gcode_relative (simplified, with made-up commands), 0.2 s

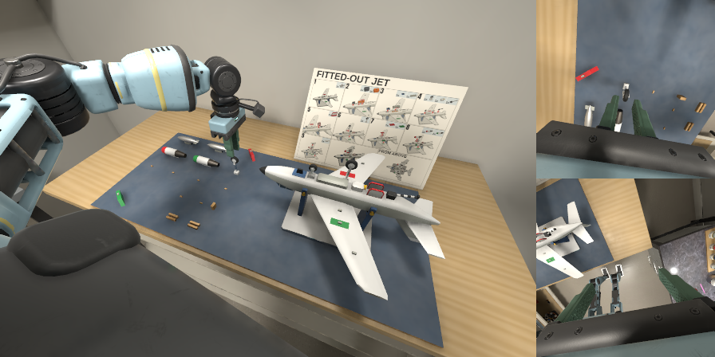R 421 -304 363, 0 0 -100, 0 -100 0, 110. L 568 364 109, 0 0 -100, -99 -13 0, 24. Base. Head 29 46. Camera 191 39 492, 61 33 -72, 48 -88 0

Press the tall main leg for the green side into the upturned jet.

T2 G91 G1 X-0.6 Y-0.2 Z-0.3
